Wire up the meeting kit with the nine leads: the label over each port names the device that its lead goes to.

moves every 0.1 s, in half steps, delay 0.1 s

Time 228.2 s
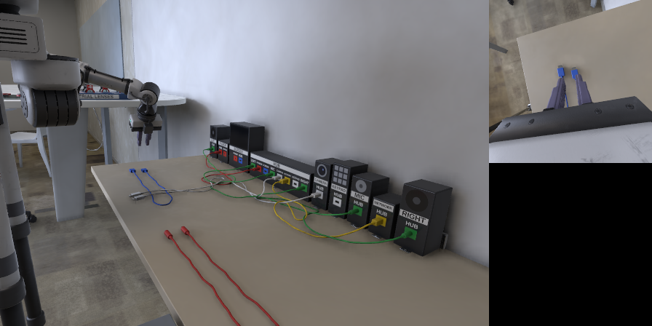C514 R400562556474587542585500553021e333489505

hold
hold
hold
hold
R500512500500500500511
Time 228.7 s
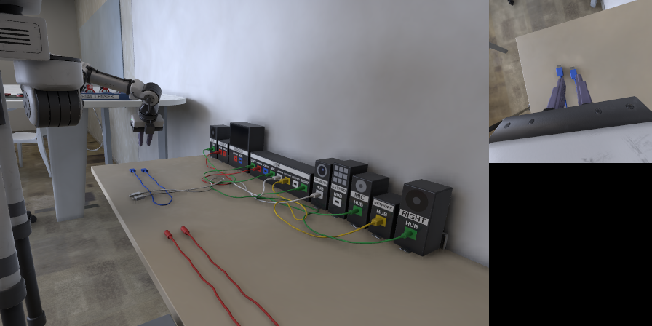C514 R401562557473587542585500553021e334489506

R500528500
R500554500
R500572500e505538516
R500568500e506534515
R498546501e505522509
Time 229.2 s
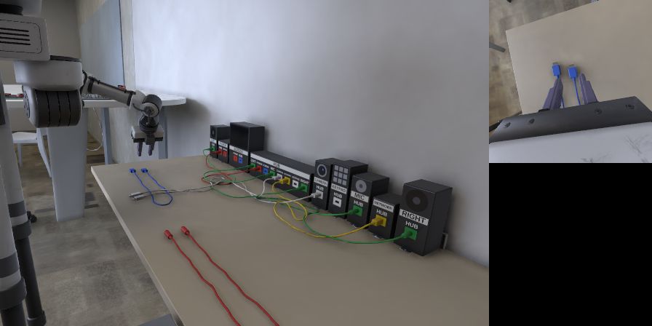C514 R401576557473587542585500553032e335496509

R498522501
hold
hold
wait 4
R496510509
R493520516
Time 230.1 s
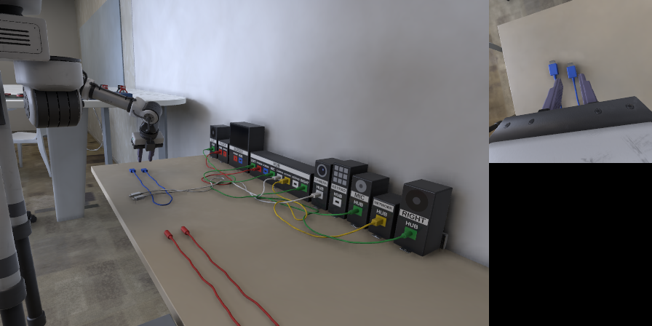C514 R401579557474587542585500553032e335498509

R491532521
R492540518
R492538514
R497532506
R498524504502500499500e505510504
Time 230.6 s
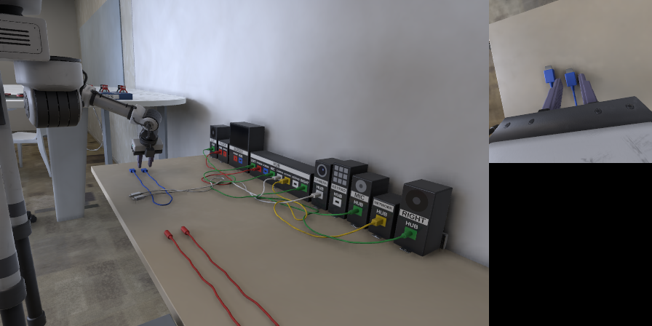C514 R399588561473587542585500553032e335504511

R499518503
hold
R502504499
hold
hold
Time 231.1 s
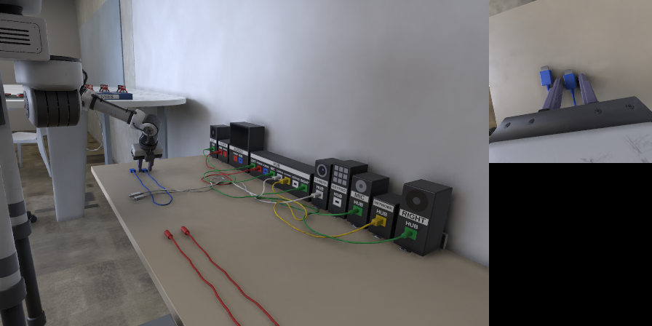C514 R399591562474587543585500553032e335505511

R500498500500498500468
hold
R500500500500500500500
hold
hold
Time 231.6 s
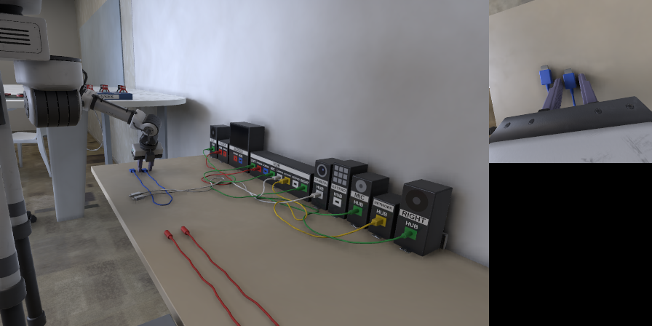C514 R399591562474587543585500553021e335505511

hold
R500494500
R500470500
R501442502
R508418502500506500500e495450487
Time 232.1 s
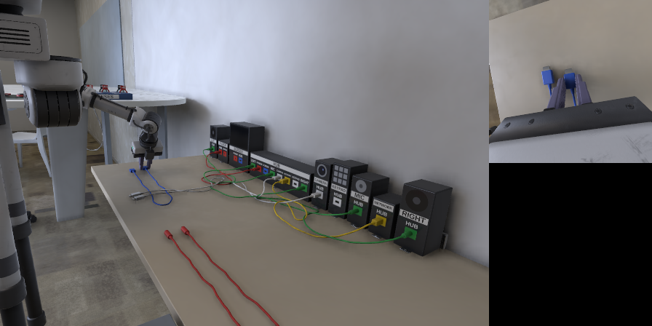C514 R399585562474587543585499553020e335502510

R521408504500516500500e498440485
R550420506500534500500e507450492
R581442508500550500500e519470505
R608464511500564500500e531486517
R623482512500572500500e537502525
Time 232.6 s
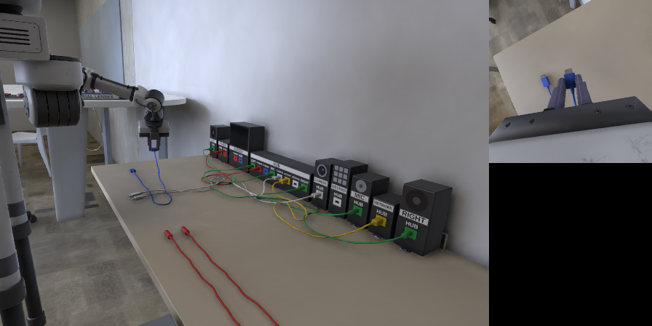C514 R415567563490587549598500521020e338491510

R631496510502576499500e542514529
R632502509502576499500e543520530
R631508507502576499500e549524532
R631512507501576497500e553526532
R630516508501576497500
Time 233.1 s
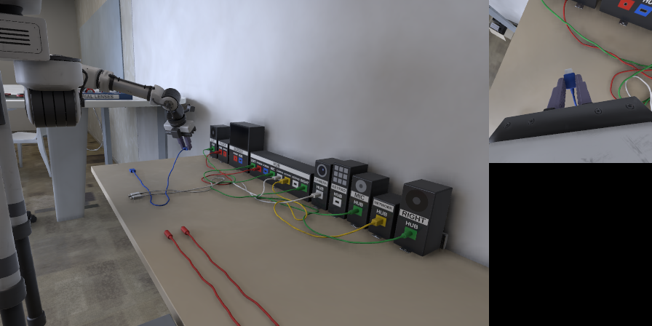C514 R449567566523586545589500454020e351496518

R628518509501574497500
R627524512501564497500e579544533
R624532518502550499500e591544530
R606544527502530499500e593546525
R584552532
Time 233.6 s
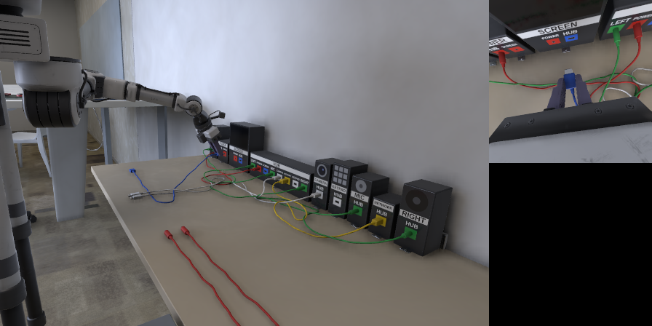C514 R481574570543586529555500416020e372507526

R554544529
R530530520
R510516510
hold
hold
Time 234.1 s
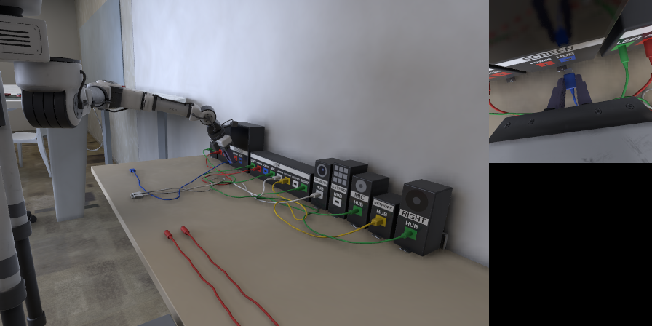C514 R489581575544585529555500416020e381513527

hold
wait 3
R503500501
R508498502498502501500
R511498503498504501500
R511498503
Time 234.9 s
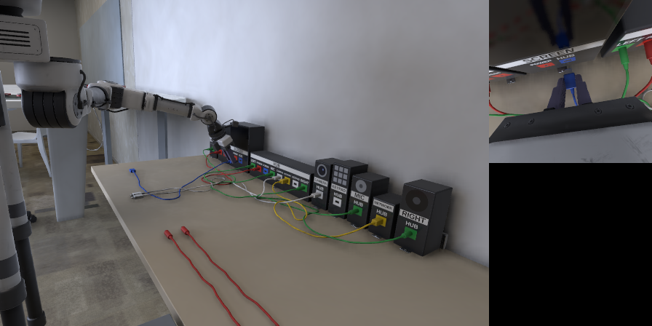C514 R491581575543586527554500416020e382514527

R509500504
R510500506
R510500506
R511500507
R510500506
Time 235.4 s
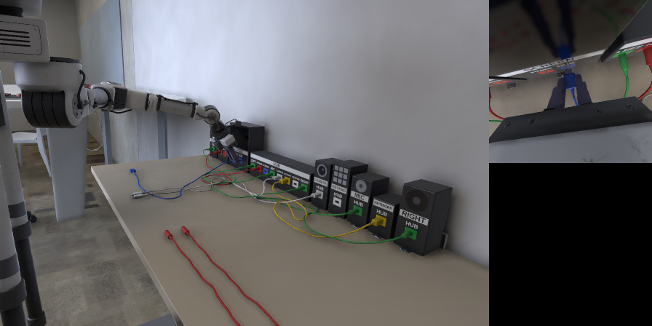C514 R493581577543586527553500415020e385515527

R510500506e514498501
R511498507e513494499
R512498509
R515498510
R516498512
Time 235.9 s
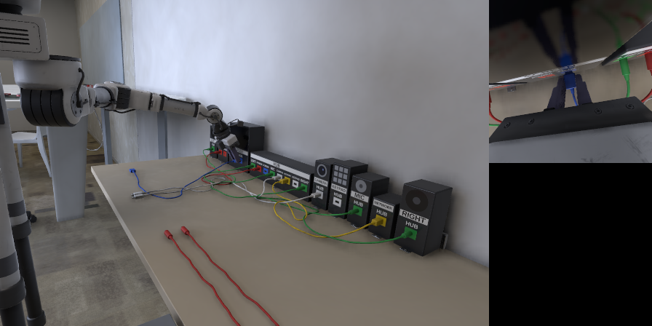C514 R495581577542587526553500415020e389514527

R516498512
R517498513
R522498515
R501502502502500499500
R501502502502500496500
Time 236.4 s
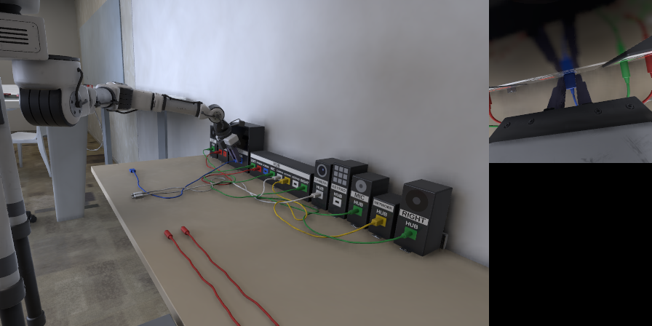C514 R495581578541587526554500416020e390515527

hold
hold
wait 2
R500498500503500498500
hold
R497498499
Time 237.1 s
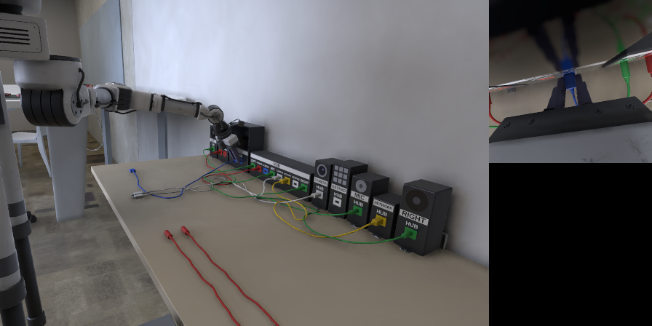C514 R495581578543586527554500416020e388515527

hold
hold
R500500500
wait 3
R500500500500500500511
hold
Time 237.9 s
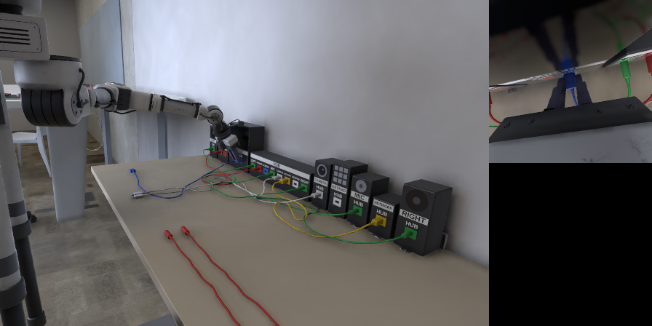C514 R495581578543586528554500416020e388515527

hold
hold
R494490497
R481466490
R460448484
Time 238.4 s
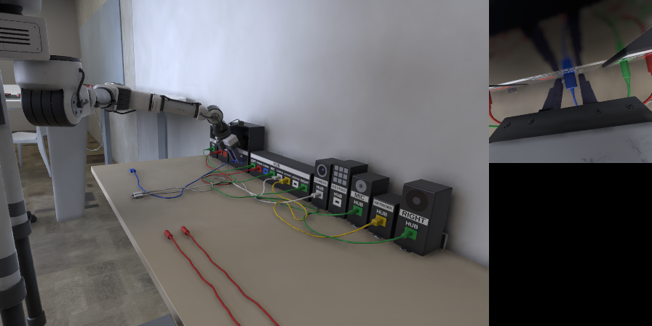C514 R495580577543586528554500416031e386513527

R430446476498496501500e424456493
R403456473498484501500e407450487
R383472473498460501500e400450479
R372484475498440501500e408448473
R369494477498430501500
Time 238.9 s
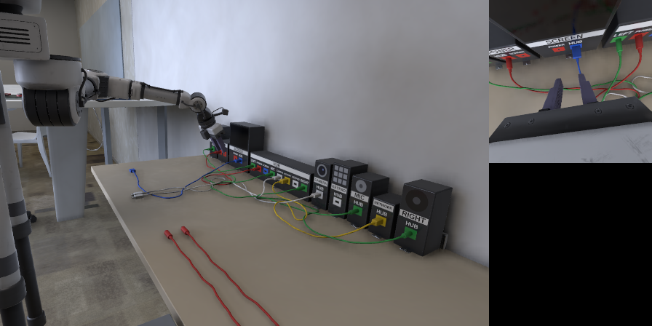C514 R472568571537586535569500427031e363501523

R367498478498424501500
R366500476498422501500e439468471
R366500476499422503500e446470471
R367502473499422503500e452478473
R367504473500422500500e453484472
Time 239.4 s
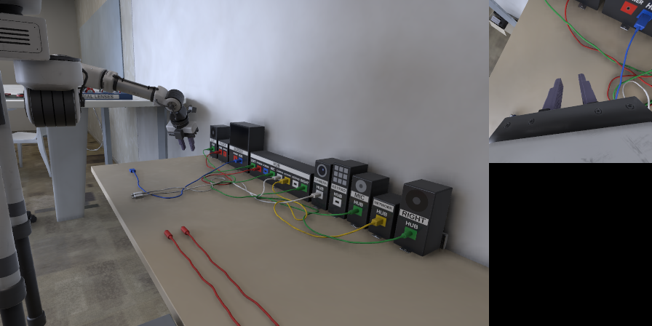C514 R437567564507586550599500486031e347493515

R366506472500422500500e452486470
R366506472498424501500e454490469
R365510470498426501500e449494465
R373518472498436501500e449504465
R396532477499458503500e454512469
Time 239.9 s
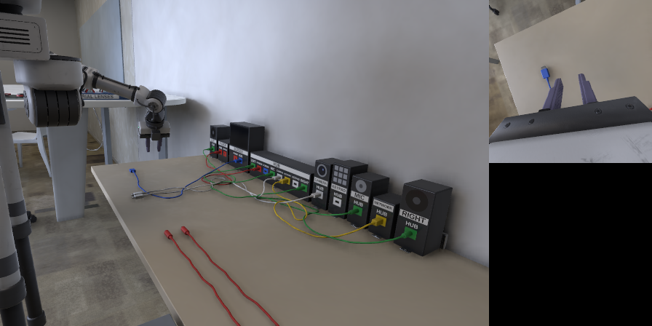C514 R403569557475587543586499551031e333491506

R427542487499480503500e466518478
R463542496e481518490
R488532503500498500500e497518502
R497518502e499510503
hold
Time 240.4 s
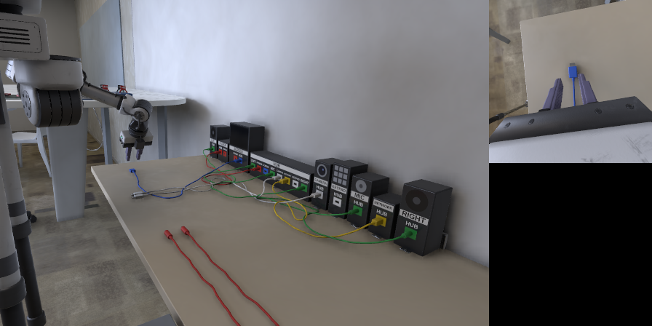C514 R390578555469587539578500563031e329495504

R500500500
hold
hold
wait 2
R497510506500500500504
R493522516
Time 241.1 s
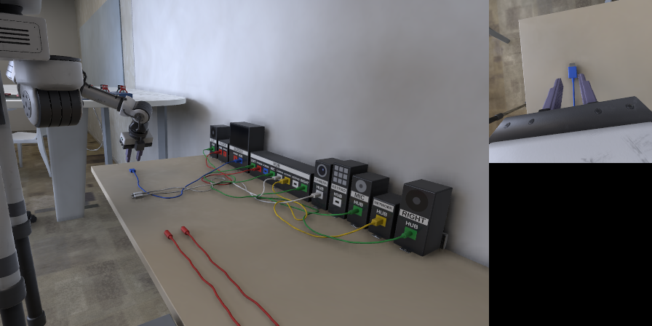C514 R389579555469587539578500563031e329496504

R490534519
R492538518
R494538513
R497532506e507514508
R499524503
